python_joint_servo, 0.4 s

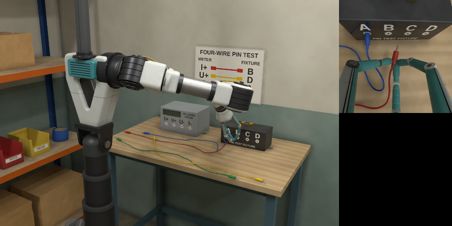R joints 63 61 -74 95 -128 67 -19, 629 -362 73, 45 -16 -88, -50 -86 -10, 4, tips 0 -15 198, 6 4 199, -2 3 196. Torso joints 462. Base. Camera -990 -990 716, 81 51 -28, 53 -85 0
arm.servo_j([1.107, 1.064, -1.286, 1.655, -2.235, 1.174, -0.333])
arm.gripper.move(0.004)
arm.move_thumb(0.000, -0.015, 0.198)
arm.move_index(0.006, 0.004, 0.199)
arm.move_middle(-0.002, 0.003, 0.196)
torso.move(0.462)
base.move(0.000, 0.000, 0.000)

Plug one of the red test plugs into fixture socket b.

arm.servo_j([1.077, 1.083, -1.302, 1.555, -2.090, 0.966, -0.741])
arm.gripper.move(0.020)
arm.move_thumb(0.000, 0.005, 0.191)
arm.move_index(-0.019, -0.013, 0.184)
arm.move_middle(0.018, -0.011, 0.186)
